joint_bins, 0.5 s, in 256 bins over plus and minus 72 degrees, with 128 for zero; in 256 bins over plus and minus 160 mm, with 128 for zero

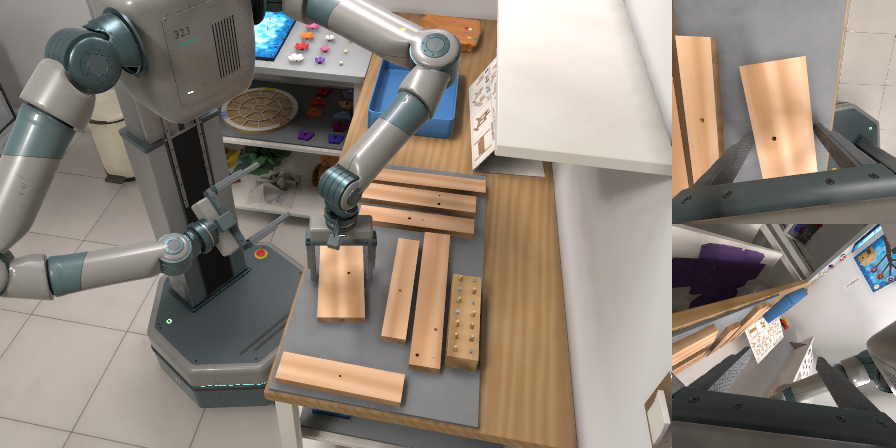R joints 12 55 -61 128 141 -26 -62, 305 -29 949, 0 100 0, -71 0 71, 120. L joints 83 11 -113 99 -101 68 44, 517 -16 823, 0 0 -100, -74 -67 0, 114. Torso joints 766. Base. Camera 1085 -628 1818, -49 51 -71, 73 68 -1

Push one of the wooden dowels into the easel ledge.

128 128 128 128 128 128 128 238 133 132 131 130 133 130 122 226 128 128 128 128
